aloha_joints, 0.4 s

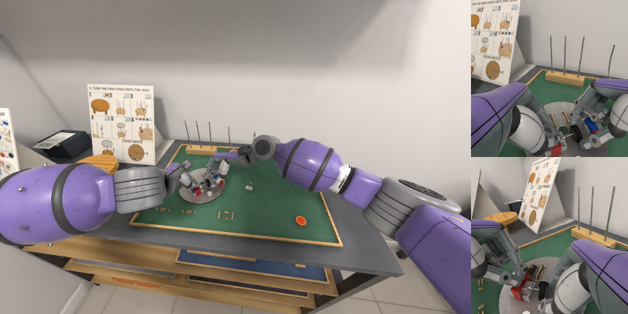R joints 94 25 -73 81 95 -45 17, 541 85 36, -38 52 -76, 80 60 1, 12, tips 14 28 125, 15 65 126, 7 43 68, -10 41 61. L joints 100 56 -86 131 28 -77 125, 510 129 54, 28 -42 -86, -84 -55 0, 0, tips 19 -41 123, 18 -51 124, 6 -44 68, -10 -40 61. Torso joints 386. Base. Head 0 39. Camera 184 0 426, 78 0 -63, 0 -100 0
[1.744, 0.981, -1.500, 2.290, 0.484, -1.346, 2.178, 0.00, 0.019, -0.041, 0.123, 0.018, -0.051, 0.124, 0.006, -0.044, 0.068, -0.010, -0.040, 0.061, 1.641, 0.438, -1.274, 1.415, 1.655, -0.790, 0.303, 0.12, 0.014, 0.028, 0.125, 0.015, 0.065, 0.126, 0.007, 0.043, 0.068, -0.010, 0.041, 0.061, 0.386, 0.000, 0.000, 0.000, -0.001, 0.681]

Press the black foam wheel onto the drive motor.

[1.730, 0.974, -1.512, 2.274, 0.469, -1.340, 2.179, 0.00, 0.017, -0.053, 0.118, 0.019, -0.040, 0.119, 0.006, -0.044, 0.063, -0.010, -0.042, 0.057, 1.640, 0.429, -1.274, 1.405, 1.655, -0.789, 0.301, 0.00, 0.014, 0.035, 0.124, 0.016, 0.059, 0.124, 0.007, 0.044, 0.068, -0.010, 0.041, 0.061, 0.385, 0.000, 0.000, 0.000, 0.001, 0.681]
